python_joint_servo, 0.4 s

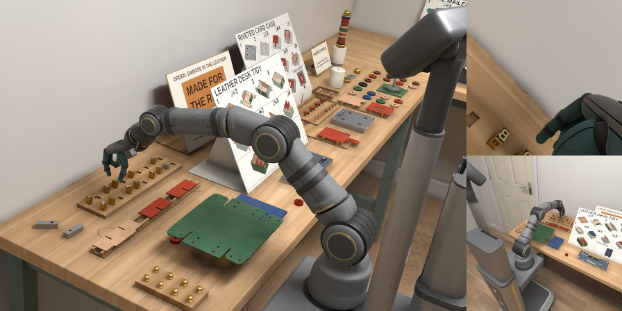R joints 0 44 0 63 -4 36 5, 682 13 48, 1 0 -100, 100 -5 1, 14, tips 13 21 105, 13 58 106, 5 36 62. Torso joints 403. Base. Camera -196 1185 887, 38 -80 -46, -87 -48 12
arm.servo_j([-0.007, 0.765, 0.005, 1.093, -0.067, 0.626, 0.095])
arm.gripper.move(0.014)
arm.move_thumb(0.013, 0.021, 0.105)
arm.move_index(0.013, 0.058, 0.106)
arm.move_middle(0.005, 0.036, 0.062)
torso.move(0.403)
base.move(0.000, 0.000, 0.000)

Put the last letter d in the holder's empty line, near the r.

arm.servo_j([-0.006, 0.771, 0.004, 1.108, -0.067, 0.604, 0.095])
arm.gripper.move(0.008)
arm.move_thumb(0.013, 0.026, 0.105)
arm.move_index(0.013, 0.051, 0.106)
arm.move_middle(0.005, 0.037, 0.062)
